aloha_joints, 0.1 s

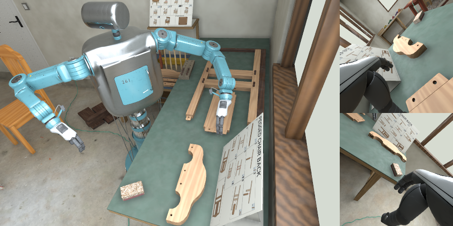R joints 108 121 -111 136 84 -51 -10, 291 -401 167, -1 0 -100, 91 42 0, 64, tips 15 7 124, 21 86 125, 5 86 125. L joints 55 58 -64 89 91 -38 -35, 540 278 76, 14 -7 -99, -64 75 -15, 96, tips 15 27 114, 21 -120 115, 4 -122 116. Torso joints 341. Base. Camera 1147 -283 896, -69 32 -65, 51 85 -13
[0.966, 1.015, -1.122, 1.549, 1.589, -0.656, -0.605, 1.00, 0.015, 0.027, 0.114, 0.021, -0.120, 0.115, 0.004, -0.122, 0.116, 1.890, 2.109, -1.946, 2.377, 1.472, -0.890, -0.183, 0.67, 0.015, 0.007, 0.124, 0.021, 0.086, 0.125, 0.005, 0.086, 0.125, 0.341, 0.000, 0.000, 0.000]

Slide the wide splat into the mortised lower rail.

[0.997, 0.868, -1.123, 1.469, 1.548, -0.655, -0.549, 1.00, 0.016, 0.027, 0.114, 0.021, -0.121, 0.115, 0.004, -0.121, 0.115, 1.891, 2.109, -1.946, 2.377, 1.473, -0.889, -0.184, 0.67, 0.015, 0.007, 0.124, 0.021, 0.087, 0.125, 0.005, 0.087, 0.125, 0.341, 0.000, 0.000, 0.000]
